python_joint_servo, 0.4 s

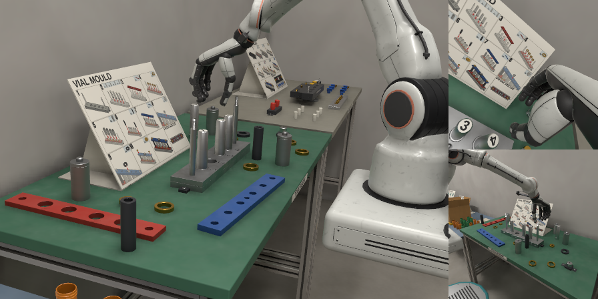R joints 38 30 87 27 44 -78, 669 -342 177, 3 -3 -100, 100 5 2, 54, tips 22 29 177, 30 104 178, 5 104 178, -18 105 172, -39 108 155. Torso joints 507. Base. Camera 31 1015 480, 38 -88 -30, -91 -41 5
arm.servo_j([0.659, 0.518, 1.520, 0.478, 0.774, -1.369])
arm.gripper.move(0.054)
arm.move_thumb(0.022, 0.029, 0.177)
arm.move_index(0.030, 0.104, 0.178)
arm.move_middle(0.005, 0.104, 0.178)
arm.move_ring(-0.018, 0.105, 0.172)
arm.move_little(-0.039, 0.108, 0.155)
torso.move(0.507)
base.move(0.000, 0.000, 0.000)

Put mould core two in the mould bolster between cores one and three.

arm.servo_j([0.620, 0.757, 1.146, 0.210, 0.759, -0.880])
arm.move_index(0.029, 0.105, 0.178)
